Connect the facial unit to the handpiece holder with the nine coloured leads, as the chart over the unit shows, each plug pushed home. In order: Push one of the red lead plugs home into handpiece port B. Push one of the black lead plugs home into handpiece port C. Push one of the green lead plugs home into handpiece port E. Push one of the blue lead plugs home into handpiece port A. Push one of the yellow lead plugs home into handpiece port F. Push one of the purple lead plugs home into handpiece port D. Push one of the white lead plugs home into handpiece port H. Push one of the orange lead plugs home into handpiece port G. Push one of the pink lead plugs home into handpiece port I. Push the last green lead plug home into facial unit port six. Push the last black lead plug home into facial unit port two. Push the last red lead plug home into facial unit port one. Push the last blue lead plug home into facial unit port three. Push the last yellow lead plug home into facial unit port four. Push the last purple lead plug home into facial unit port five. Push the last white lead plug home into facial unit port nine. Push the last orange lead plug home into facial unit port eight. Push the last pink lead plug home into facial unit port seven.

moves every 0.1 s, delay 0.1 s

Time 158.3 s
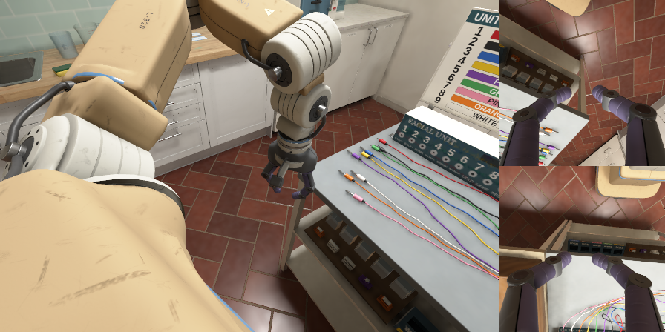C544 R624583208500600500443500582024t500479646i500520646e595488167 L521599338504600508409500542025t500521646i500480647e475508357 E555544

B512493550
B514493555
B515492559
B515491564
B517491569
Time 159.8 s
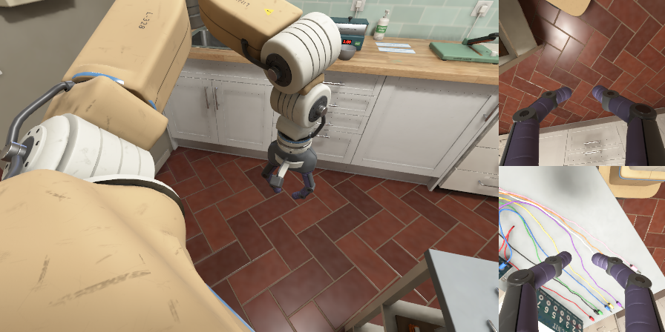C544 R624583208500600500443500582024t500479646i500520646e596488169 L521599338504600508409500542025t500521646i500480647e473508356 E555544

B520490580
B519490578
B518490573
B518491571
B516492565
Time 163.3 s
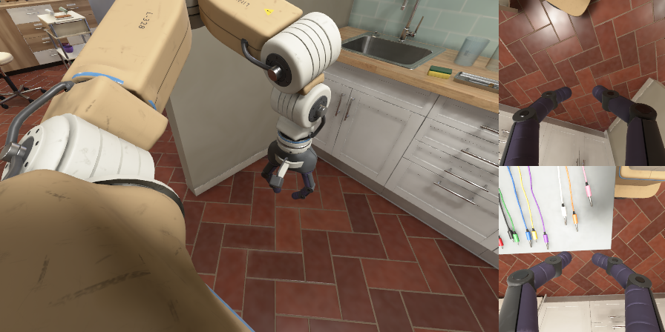C544 R624583209500600500442500582024t500479646i500520646e594488166 L520599338503600508409500541025t500521646i500480647e475508356 E555544

E434500
E405500
E380500
E359500
E344500
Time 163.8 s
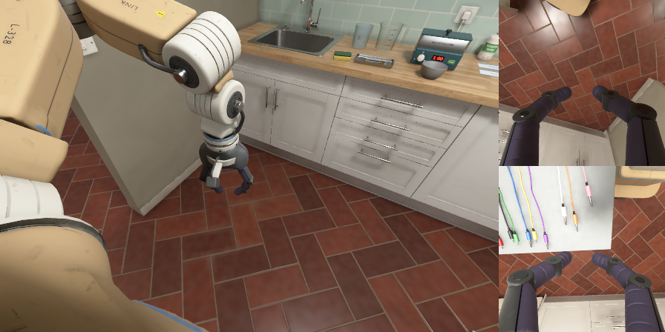C544 R623583265500600500413500549024t500479646i500520646e614488213 L473599337499600509400500497025t500521646i500480647e425508333 E529544

E335500
E331500
E336500
E347500
E364500
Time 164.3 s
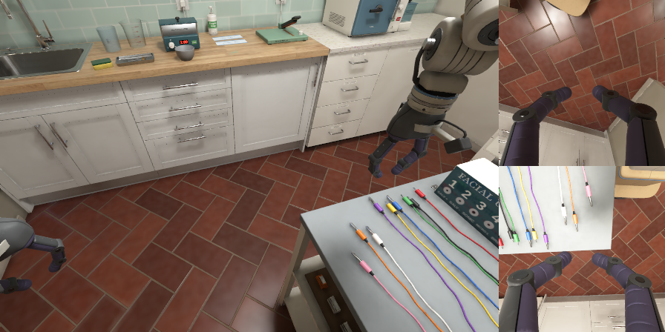C544 R552583349500600500408500462024t500479646i500520646e587488310 L403599276493600505440500420025t500521646i500480647e375508237 E477544

E384500
E411500
E441500
hold
hold
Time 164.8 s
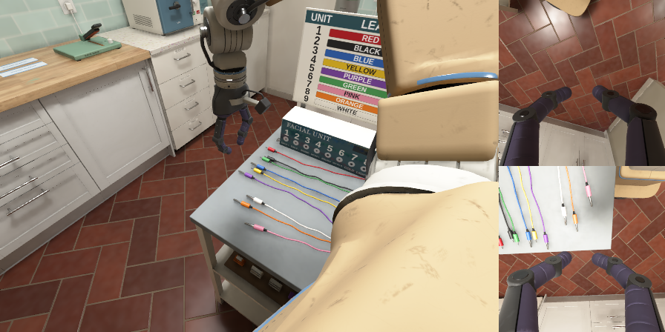C544 R486583359500600500440500420024t500479646i500520646e536488343 L395599220491600501489500401025t500521646i500480647e391508172 E447544

hold
hold
hold
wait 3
R503497502501501501500
R505494508501502501500
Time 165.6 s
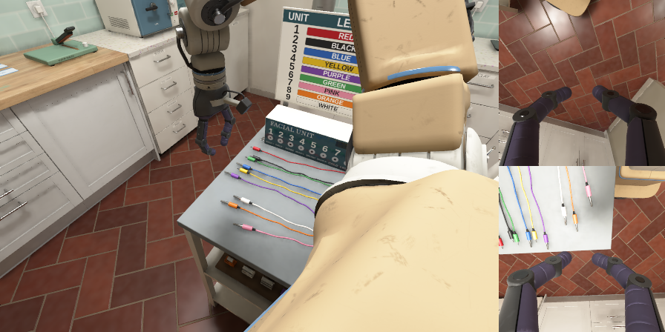C544 R483583359500600500442500418024t500479646i500520646e533488344 L395599218491600500492500400025t500521646i500480647e393508169 E445544

R509491514502503502500
R512488519503505503500
R517486524503507504500e518497498
R522484529504508505500e522497496
R527483531504509506500e527499497
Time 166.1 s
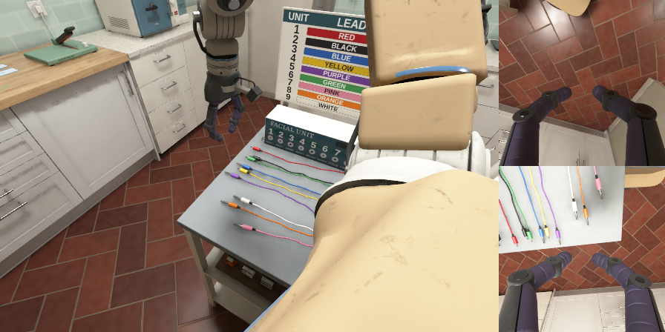C544 R489578369494600504435500424024t500479646i500520646e543487343 L395599218491600500492500400025t500521646i500480647e393508169 E445544

R532483533504510506500e531502497
R537485533504511507500e533504497
R542488531503512507500
R545493528502512508500
R548499525500511508500
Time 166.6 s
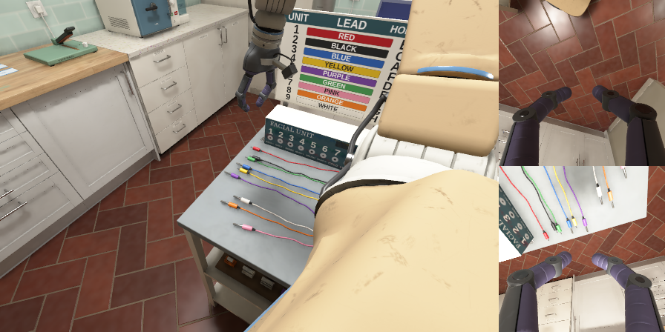C544 R508570388482598512421493439024t500479646i500520646e565492342 L395599218491600500492500400025t500521646i500480647e393508169 E445544

R547506520499510508500
R544515515498510508500
R539523510497508508500
R532531504495506509500e527536502
R523537499494503508500e522541506
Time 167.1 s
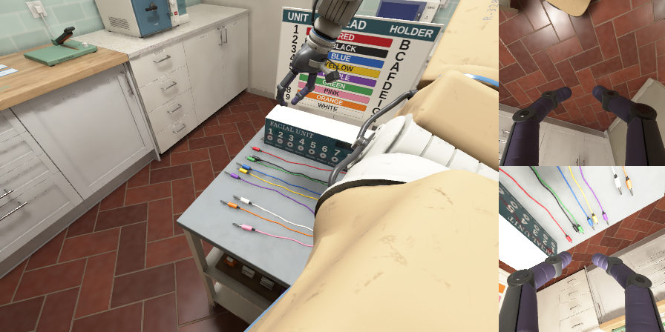C544 R531579397467594512415476454024t500479646i500520646e583507341 L395599218491600500492500400025t500521646i500480647e393508169 E445544

R513541495494500507500e515541508
R503543492493497507500e508540510
R493543489493495506500e501542513
R485541487494492505500e494539515
R478536487496490504500e488534516
